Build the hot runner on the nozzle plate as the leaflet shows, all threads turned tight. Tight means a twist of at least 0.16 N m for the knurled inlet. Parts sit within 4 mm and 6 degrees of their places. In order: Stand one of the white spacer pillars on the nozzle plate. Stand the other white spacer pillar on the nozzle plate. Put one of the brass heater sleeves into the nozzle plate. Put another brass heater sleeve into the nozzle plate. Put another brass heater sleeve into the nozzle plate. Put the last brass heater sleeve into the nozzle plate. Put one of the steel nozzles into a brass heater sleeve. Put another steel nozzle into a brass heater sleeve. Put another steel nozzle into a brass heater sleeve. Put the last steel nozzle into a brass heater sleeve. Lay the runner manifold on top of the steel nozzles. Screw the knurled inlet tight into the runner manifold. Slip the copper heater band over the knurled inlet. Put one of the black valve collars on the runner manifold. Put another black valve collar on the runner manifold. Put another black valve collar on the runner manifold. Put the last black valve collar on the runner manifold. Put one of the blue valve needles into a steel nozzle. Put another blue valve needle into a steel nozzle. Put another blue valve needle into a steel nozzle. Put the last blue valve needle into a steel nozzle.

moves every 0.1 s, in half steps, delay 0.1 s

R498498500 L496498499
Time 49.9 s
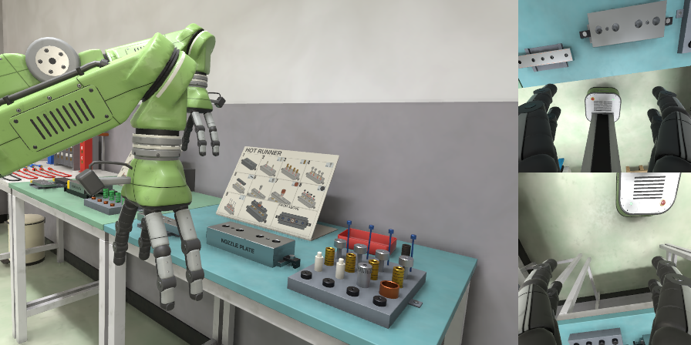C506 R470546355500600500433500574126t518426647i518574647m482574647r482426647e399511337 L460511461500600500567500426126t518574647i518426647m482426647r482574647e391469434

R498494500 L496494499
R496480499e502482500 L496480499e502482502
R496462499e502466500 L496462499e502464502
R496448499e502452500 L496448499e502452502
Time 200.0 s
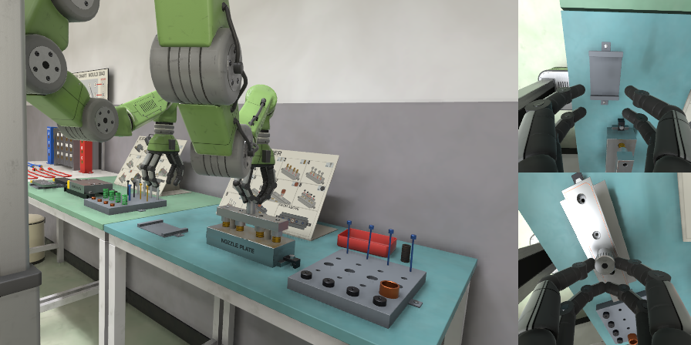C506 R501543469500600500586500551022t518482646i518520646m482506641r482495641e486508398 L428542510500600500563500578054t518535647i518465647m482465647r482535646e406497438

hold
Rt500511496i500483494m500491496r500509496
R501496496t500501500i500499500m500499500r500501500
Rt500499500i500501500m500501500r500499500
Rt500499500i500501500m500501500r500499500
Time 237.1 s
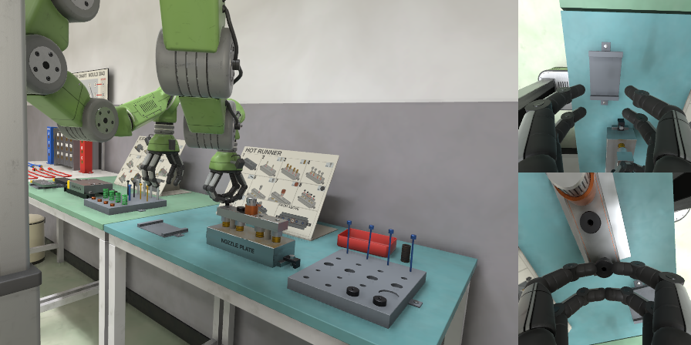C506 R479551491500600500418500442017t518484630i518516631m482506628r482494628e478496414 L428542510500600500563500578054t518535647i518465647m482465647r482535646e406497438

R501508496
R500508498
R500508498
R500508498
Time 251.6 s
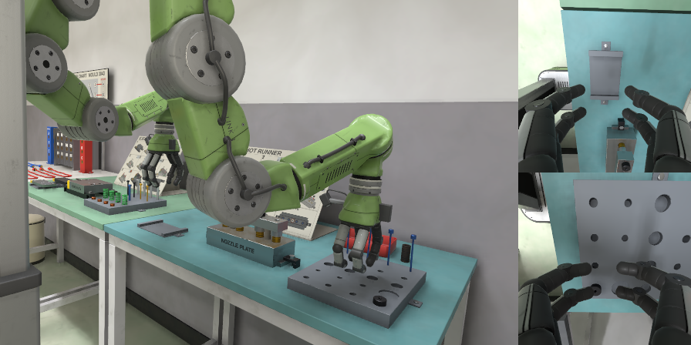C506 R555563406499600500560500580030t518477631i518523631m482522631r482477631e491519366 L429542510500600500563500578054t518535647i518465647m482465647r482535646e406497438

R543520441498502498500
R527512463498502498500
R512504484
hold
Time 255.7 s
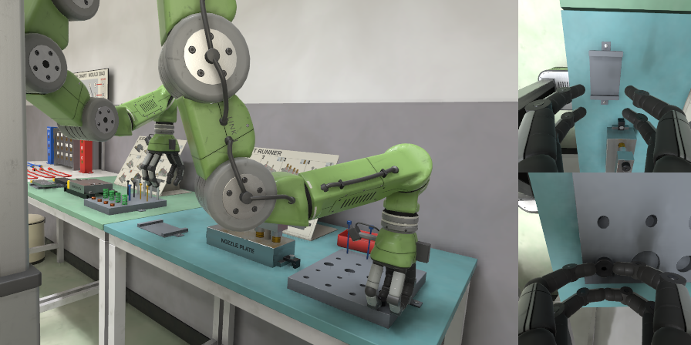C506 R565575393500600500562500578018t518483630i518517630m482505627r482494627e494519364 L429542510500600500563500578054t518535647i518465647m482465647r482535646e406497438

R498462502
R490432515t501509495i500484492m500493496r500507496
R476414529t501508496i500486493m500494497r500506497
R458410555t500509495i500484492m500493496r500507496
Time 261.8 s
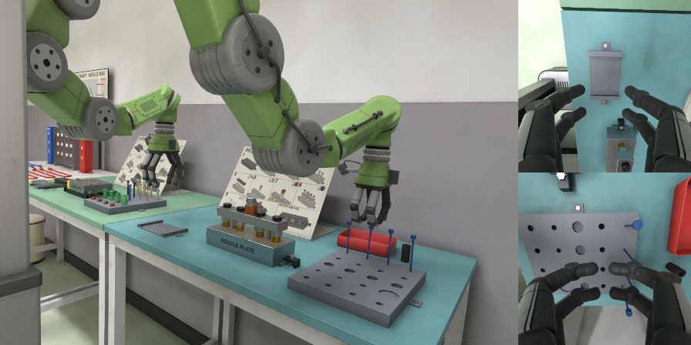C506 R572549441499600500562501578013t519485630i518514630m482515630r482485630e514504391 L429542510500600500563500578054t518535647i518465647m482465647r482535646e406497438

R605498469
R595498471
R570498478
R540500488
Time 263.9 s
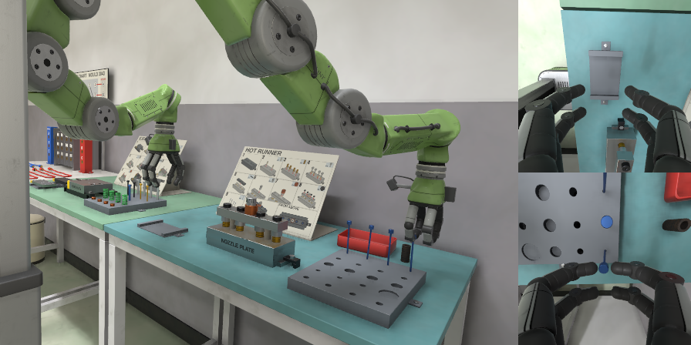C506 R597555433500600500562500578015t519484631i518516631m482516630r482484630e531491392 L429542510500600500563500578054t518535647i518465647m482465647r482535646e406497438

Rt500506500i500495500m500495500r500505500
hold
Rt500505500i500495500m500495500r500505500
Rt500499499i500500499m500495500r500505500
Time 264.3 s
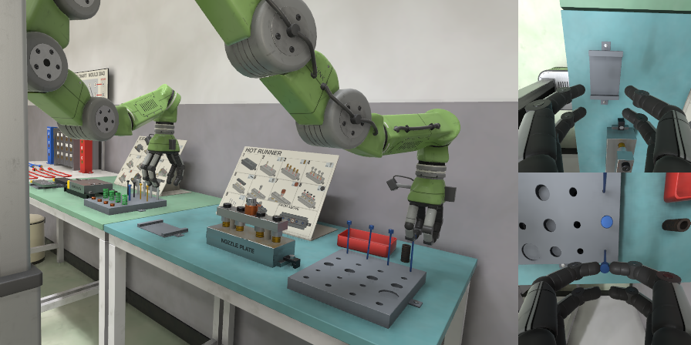C506 R597555433500600500562500578009t519488631i518513631m482512630r482488630e531491392 L429542510500600500563500578054t518535647i518465647m482465647r482535646e406497438

Ri500500499m500495500r500505500
Rm500495500r500505500
Rm500498500r500502500
Rt500503499i500495498m500497498r500503498
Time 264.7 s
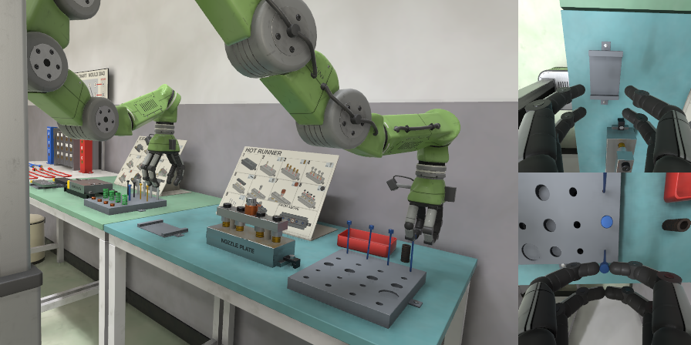C506 R597555433500600500562500578010t519487630i518513630m482507631r482493631e531491392 L429542510500600500563500578054t518535647i518465647m482465647r482535646e406497438

Rt500506497i500491495m500493495r500507495
Rt500508496i500488494m500490493r500510493
Rm500491494r500509494
Rt500508496m500491494r500510494
hold
Rt500505498i500492497m500494497r500506497
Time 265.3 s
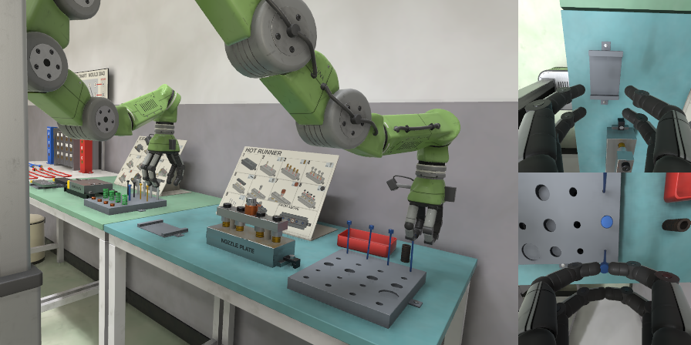C506 R597555433500600500562500578007t519489630i518512630m482506629r482494629e531491392 L429542510500600500563500578054t518535647i518465647m482465647r482535646e406497438

Rt500503498i500495498m500496498r500504498
hold
hold
Rm500496498
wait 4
R496498497
hold
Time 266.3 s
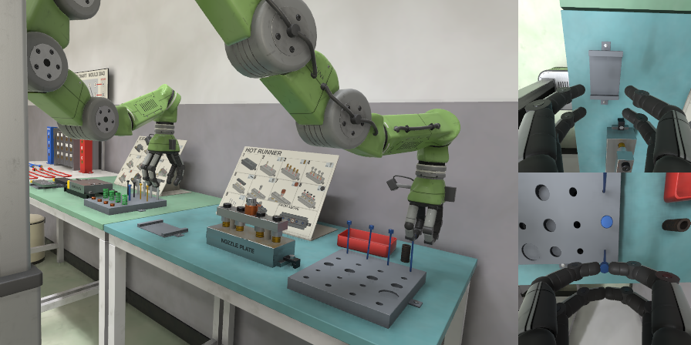C506 R597555433500600500562500578008t519488630i518512631m482506629r482494629e531491392 L429542510500600500563500578054t518535647i518465647m482465647r482535646e406497438

hold
hold
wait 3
R498480498
R498458498
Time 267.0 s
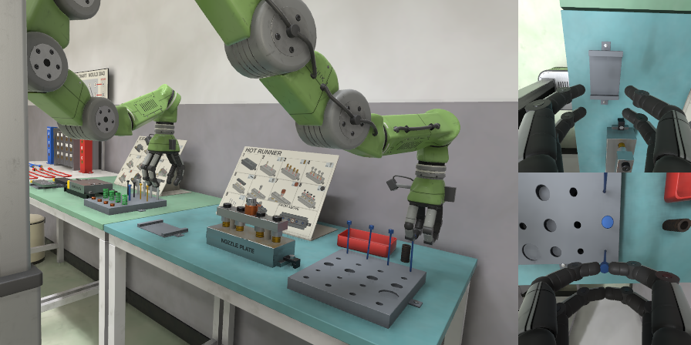C506 R596555433500600500562500578008t519488630i518512631m482506629r482494629e531492392 L429542510500600500563500578054t518535647i518465647m482465647r482535646e406497438

R498432498
R496414497i500494497
R496400499t500505497i500493496m500495497r500505497
R494402499i500492496m500494497r500506497
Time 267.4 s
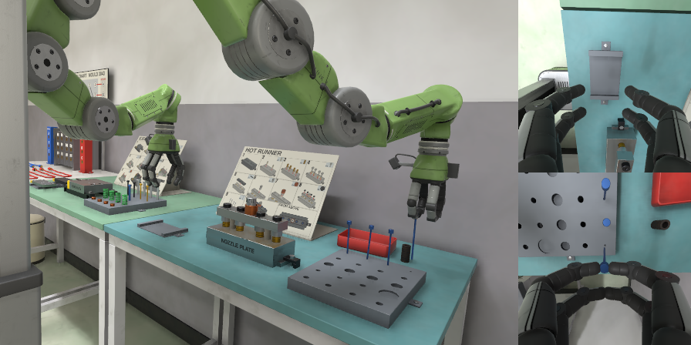C506 R596540433500600500562500578007t519488630i518512631m482506629r482494629e531491392 L429542510500600500563500578054t518535647i518465647m482465647r482535646e406497438

R481414503t500506497i500491495m500492496r500508496
R462432509t500507496i500490494m500491495r500509495
R433460519i500489494m500490494r500510494
R405484527
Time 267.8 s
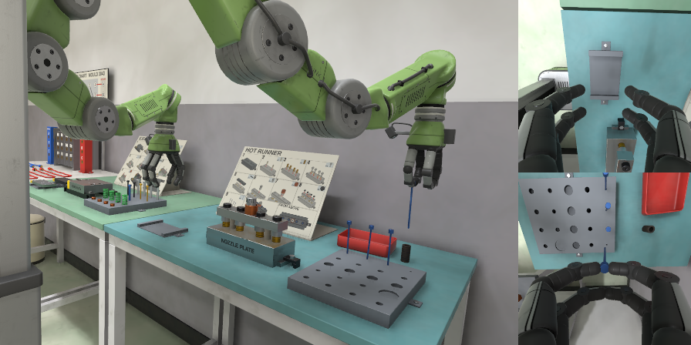C506 R591524435501600500563499578007t519489630i518512630m482506630r482494630e532487393 L429542510500600500563500578054t518535647i518465647m482465647r482535646e406497438

R389496529
R385496530t499507496
R385498530
R387500530
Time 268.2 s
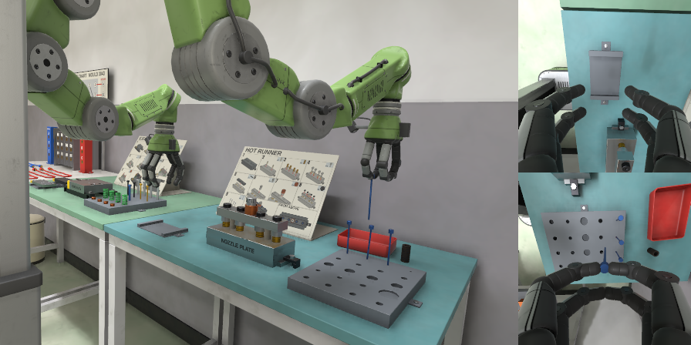C506 R569523441501600500562499578007t518489630i518512630m482506630r482494630e517489393 L429542510500600500563500578054t518535647i518465647m482465647r482535646e406497438

R387502530
R387502530
R387502530
R387500530
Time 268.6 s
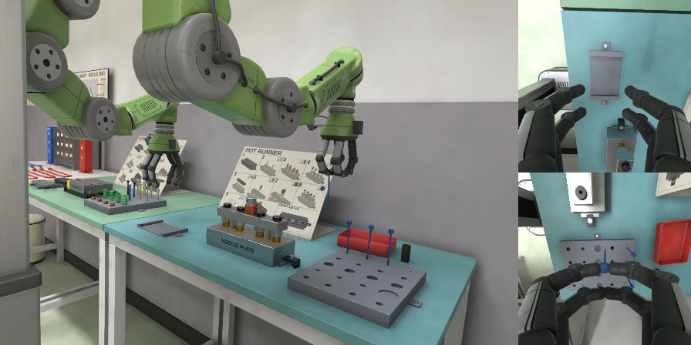C506 R545523448501600500562499578007t518489630i518512630m482506630r482494630e503489391 L429542510500600500563500578054t518535647i518465647m482465647r482535646e406497438

R389504529e453492491 Le500502502
R397508528e457490492 Le502504502
R422510521
R450510511t501506496i500491495m500492495r500508495
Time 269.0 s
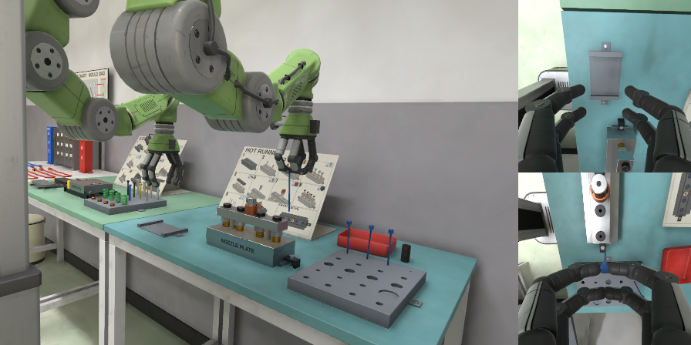C506 R523524454501600500562500578007t518489630i518512630m482506630r482494630e492487389 L428542510500600500563500578054t518535647i518465647m482465647r482535646e406497438

R477506505t501505497i500492496m500493496r500507496
Rt500503498i500495498m500496498r500504498
hold
hold
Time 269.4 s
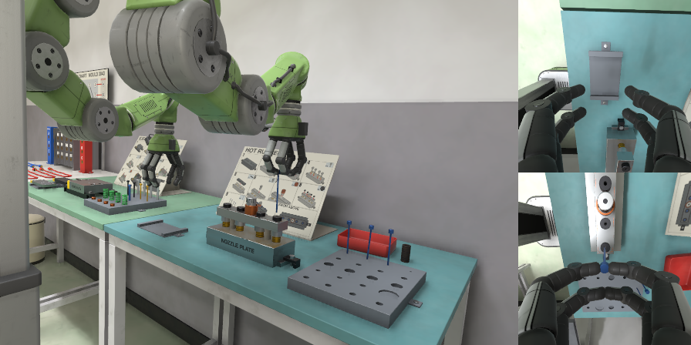C506 R519525456500600500562500578007t518489630i518512630m482506630r482494630e490488389 L429542510500600500563500578054t518535647i518465647m482465647r482535646e406497438

R499498496
hold
R498502498
R500510502
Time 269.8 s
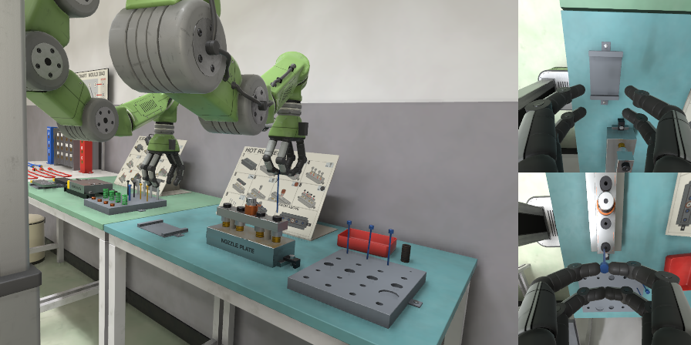C506 R518525456500600500562500578007t518488630i518512631m482506630r482494630e490488389 L429542510500600500563500578054t518535647i518465647m482465647r482535646e406497438

R502516502
R502520498
R503528494
R503538492
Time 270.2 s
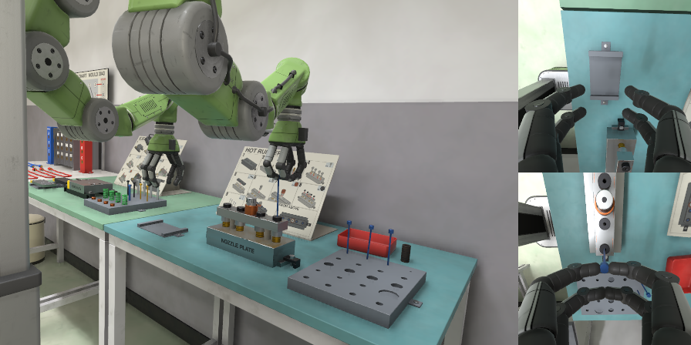C506 R519529456500600500562500578007t518488630i518512631m482506630r482494630e490491389 L429542510500600500563500578054t518535647i518465647m482465647r482535646e406497438

R503548494
R503558496
R501566496
R501568496502500498500i499494497
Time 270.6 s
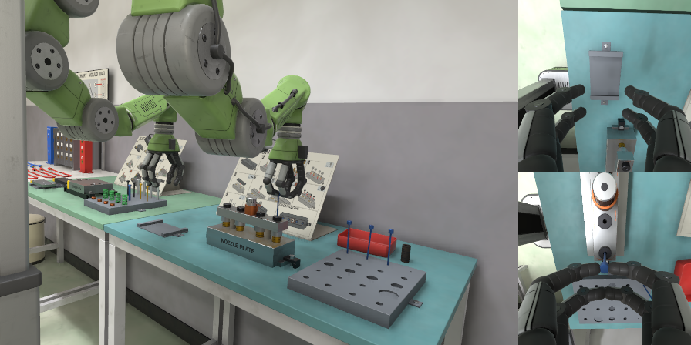C506 R519541456500600499562501578007t518488630i518512630m482506630r482494630e490497388 L429542510500600500563500578054t518535647i518465647m482465647r482535646e406497438

R500556498t500505498i499493497m500495497r500505497
R498538498t500506497i499492496m500494496r500506496
R498520498i499491495m500492495r500508495
Rt500504498i499494497m500496498r500504498
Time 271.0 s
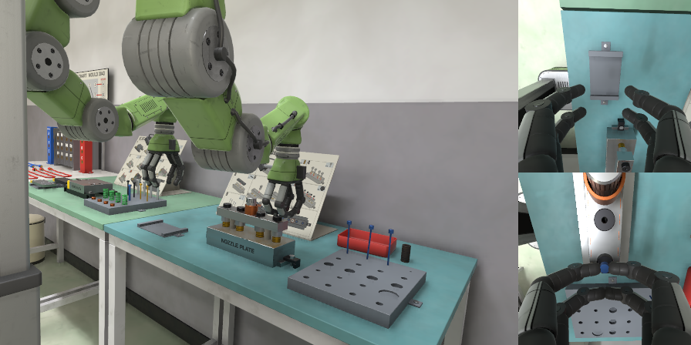C506 R519551456500600500562500578007t518489630i518512630m482506629r482494630e489504386 L429542510500600500563500578054t518535647i518465647m482465647r482535646e406497438

Rt500503498i499495497
Ri499495497
Ri499494497
Ri499494498
hold
R503500496
Ri499494497
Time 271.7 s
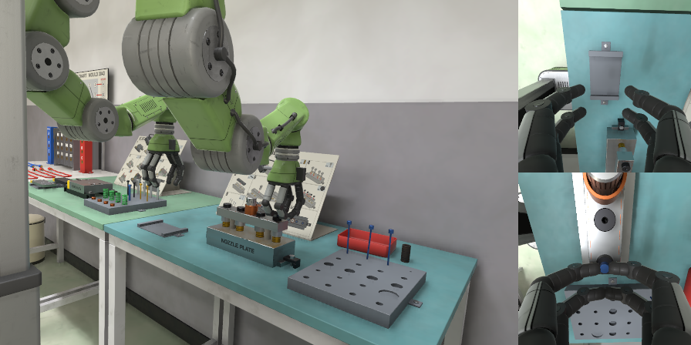C506 R519552456500600500562499578008t518489630i518512631m482506630r482494630e489504386 L429542510500600500563500578054t518535647i518465647m482465647r482535646e406497438

hold
Ri499495497
Ri499495497
Rt500503499i499496498m500497499r500503499
R498500498t500501500i500498500m500499500r500501500
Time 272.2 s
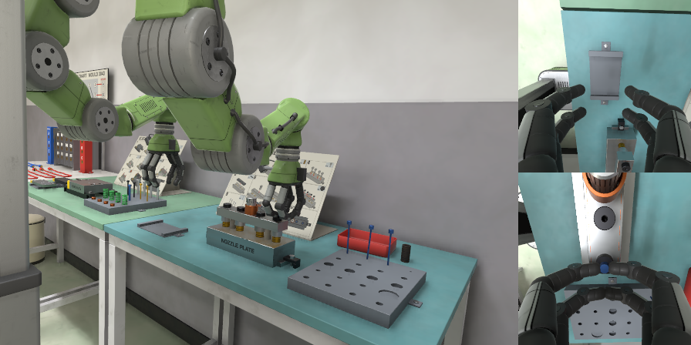C506 R520552455500600500562499578008t518489630i518512630m482506630r482494630e489504386 L429542510500600500563500578054t518535647i518465647m482465647r482535646e406497438

Rt500499500i500500501m500501500r500499500
Rt500498500i500501500
Ri500502499m500502499r500498499
R500502498t500497500i500503500m500502500r500498500
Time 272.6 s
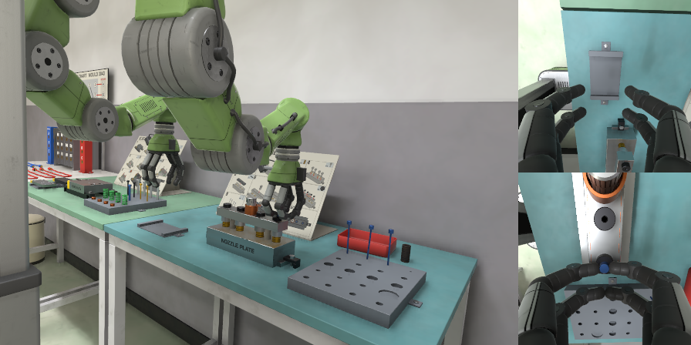C506 R520552455500600501562499578010t518487630i518513631m482507630r482493630e489504386 L429542510500600500563500578054t518535647i518465647m482465647r482535646e406497438

Rt500495500i500505500m500506500r500494500
Rt500495500i500505500m500507500r500493500
R501494496t500496501i500505500m500506500r500494500
R500484498t500500501i500504501
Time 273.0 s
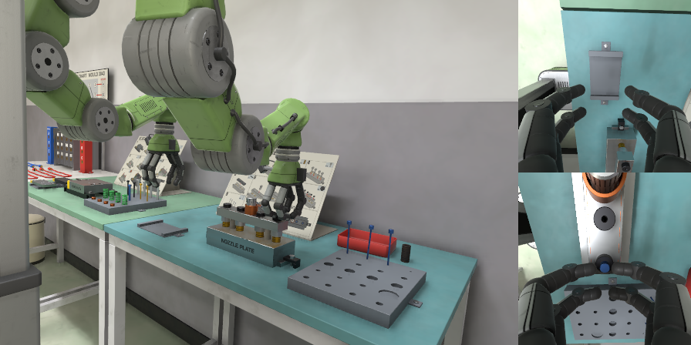C506 R520552455500600500562499578019t518482630i518517630m482513630r482487630e489504386 L429542510500600500563500578054t518535647i518465647m482465647r482535646e406497438

R500474498i500500501
R498468498t500502500i500497501
R509474495
R525486493
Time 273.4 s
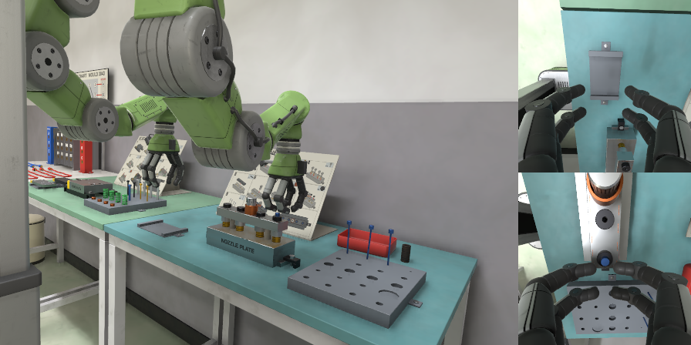C506 R520547455501600501562499578019t518483631i518518631m482516630r482485630e489503386 L429542510500600500563500578054t518535647i518465647m482465647r482535646e406497438

R552496487
R581498483
R602498478
R613498476
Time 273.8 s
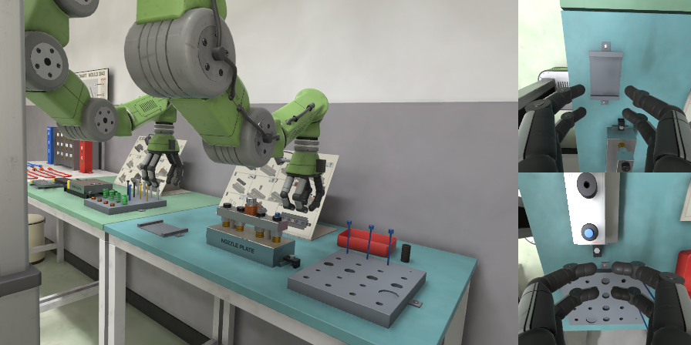C506 R533546453500600501562499578017t518484631i518516631m482516630r482484630e494501387 L429542510500600500563500578054t518535647i518465647m482465647r482535646e406497438

R615498474
R613498474
R613498476
R615498476
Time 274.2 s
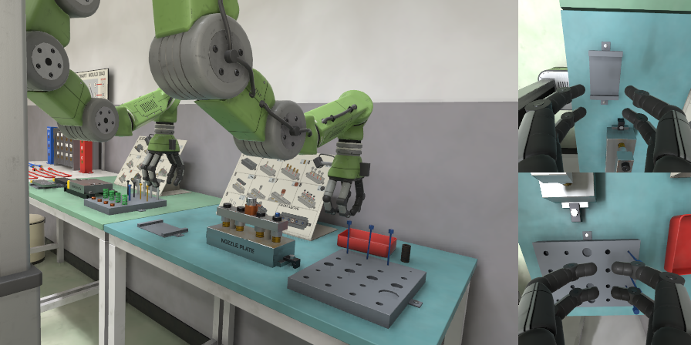C506 R558546448500600500562500578017t518484631i518516631m482516630r482484630e505497390 L429542510500600500563500578054t518535647i518465647m482465647r482535646e406497438

R613500476
R606504477
R587510482
R559514486
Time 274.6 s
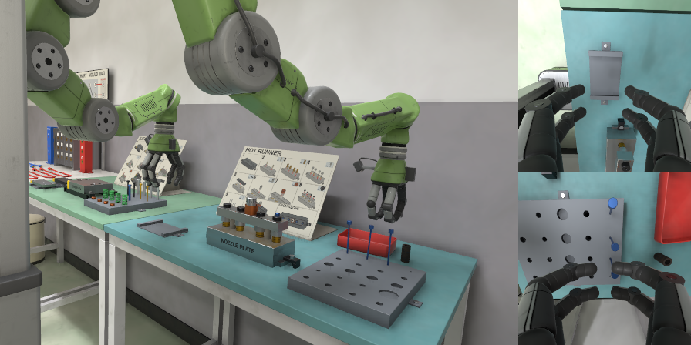C506 R581547443499600500562500578017t518484631i518516631m482516630r482484630e520491394 L429542510500600500563500578054t518535647i518465647m482465647r482535646e406497438

R529512492
hold
hold
hold
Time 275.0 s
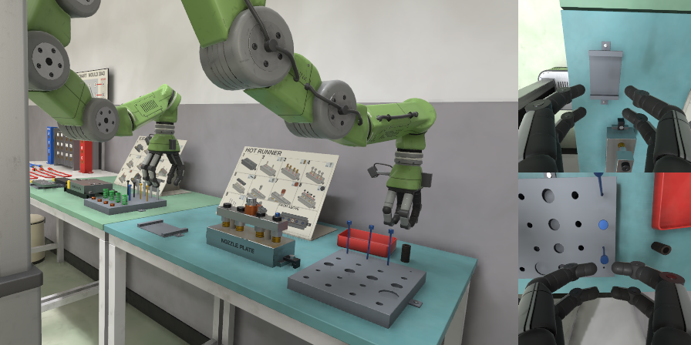C506 R587549442500600500562500578017t518484631i518516631m482516630r482484630e526488395 L429542510500600500563500578054t518535647i518465647m482465647r482535646e406497438

hold
hold
hold
hold
hold
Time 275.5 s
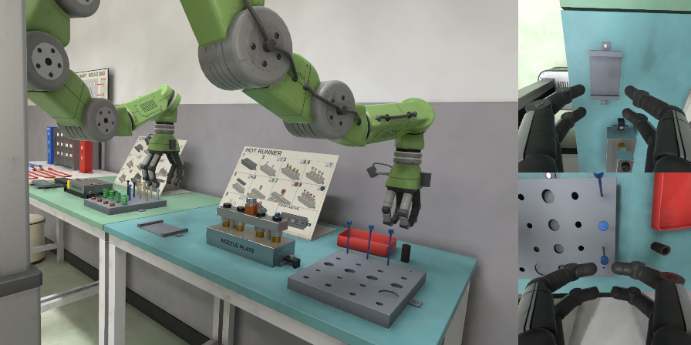C506 R587549442500600501562499578017t518484631i518516631m482516630r482484630e525488395 L429542510500600500563500578054t518535647i518465647m482465647r482535646e406497438

R498504500
R498510500
R498520500
R498524498
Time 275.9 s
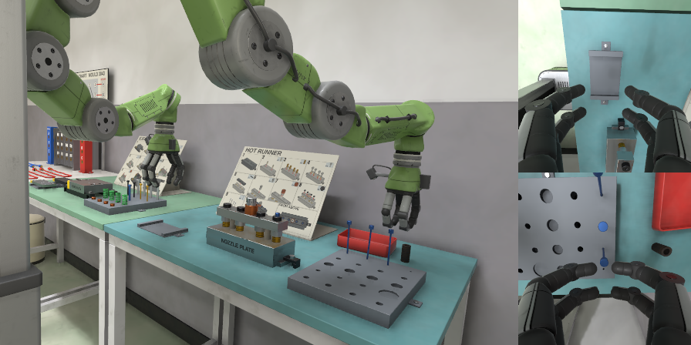C506 R587551442500600501562499578017t518484631i518516631m482516630r482484630e525488395 L429542510500600500563500578054t518535647i518465647m482465647r482535646e406497438

R498522498
R498514498500500500500
R498506498
hold
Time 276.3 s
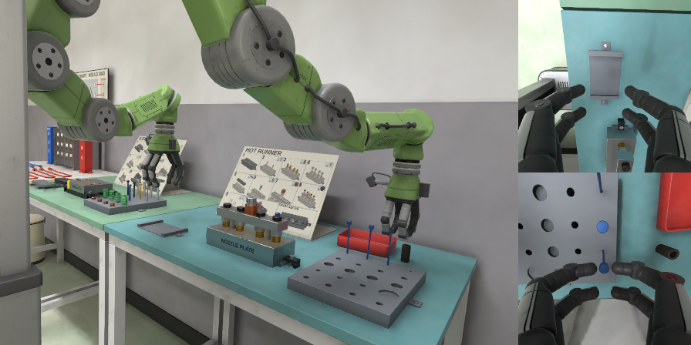C506 R587555442500600500562500578017t518484631i518516631m482516630r482484630e526489395 L429542510500600500563500578054t518535647i518465647m482465647r482535646e406497438

hold
Rt500503500i500496500m500498501r500502501
Rt500505500i500494500m500496501r500505501
Ri500494499m500495500r500505500
Rt500504500i500494500m500495500r500506500
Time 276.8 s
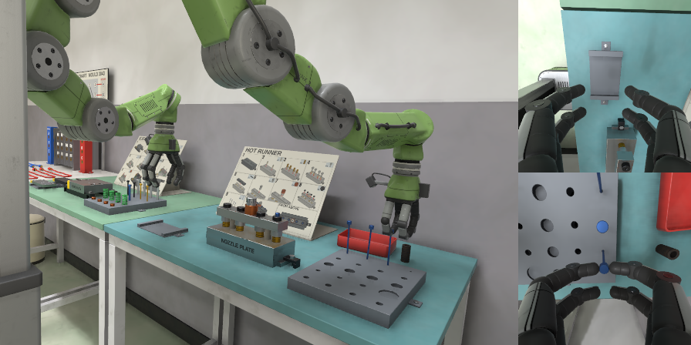C506 R587555442500600500562500578010t518487631i518513631m482513631r482487631e526489395 L429542510500600500563500578054t518535647i518465647m482465647r482535646e406497438

Rt500498500i500500499m500495500r500506500
Ri500500499m500495500r500505500
Rm500495499r500505499
Rt500503498i500495498m500498498r500502498
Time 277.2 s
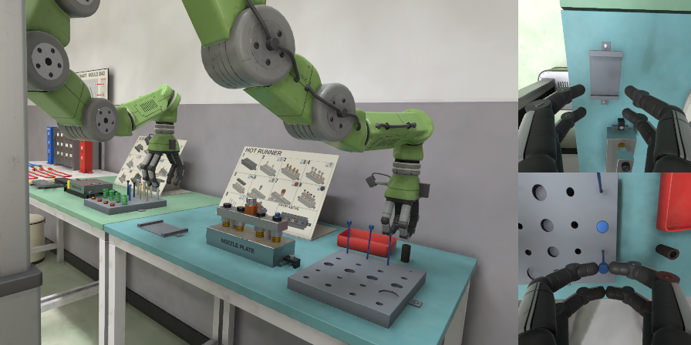C506 R587555442500600500562500578011t518485631i518512631m482508631r482493631e526489395 L429542510500600500563500578054t518535647i518465647m482465647r482535646e406497438

Rt500507497i500490496m500494496r500506496
Rt500509496i500487493m500490493r500510493
hold
Rt500508496i500488493m500490494r500510494
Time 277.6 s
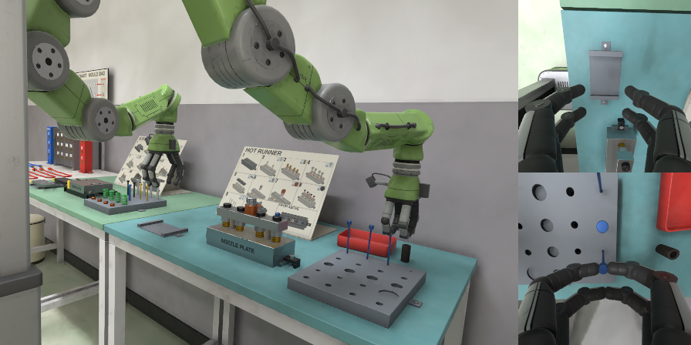C506 R587556442500600500562500578007t518488630i518510631m482506629r482495630e526489395 L429542510500600500563500578054t518535647i518465647m482465647r482535646e406497438

hold
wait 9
R496480497
R496458497
R498432498
